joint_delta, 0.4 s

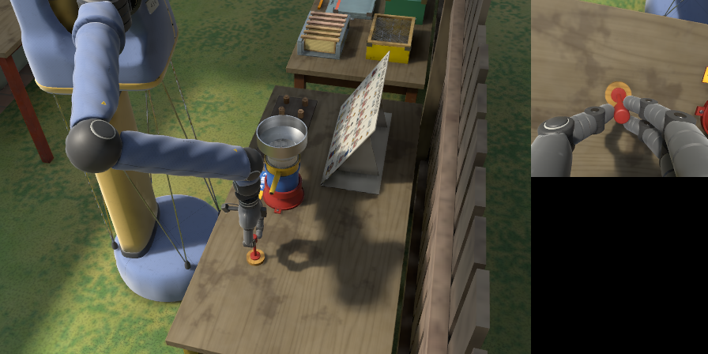R joints 89 80 -124 114 -56 -11 36, 500 -556 104, 1 6 -100, 10 99 6, 11, tips 0 -18 177, 15 15 179, -15 17 178. Torso joints 879. Base. Camera 698 -1681 1507, -9 70 -71, 100 9 -4

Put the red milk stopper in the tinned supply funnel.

R504503503503492502502489t500526487i500480490m500480490 B500500500
